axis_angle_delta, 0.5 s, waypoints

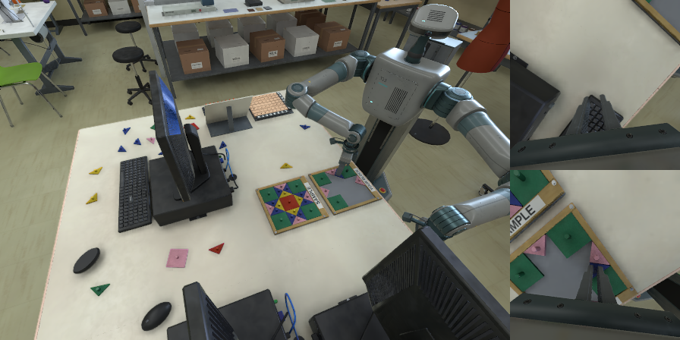R 467 51 27, 1 0 -100, -91 -41 -1, 11. L 661 478 90, 0 0 -100, -91 -41 0, 26. Base. Camera 1306 369 959, -42 -50 -76, -77 64 0

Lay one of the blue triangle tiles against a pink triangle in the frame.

right position: -0.1 0.0 0.1; rotation: 0.01 0.56 0.83 0.5; gripper: 2.6
left position: -0.1 -0.2 0.1; rotation: -0.17 -0.56 -0.81 0.6
base: 0.0 0.0 0.0
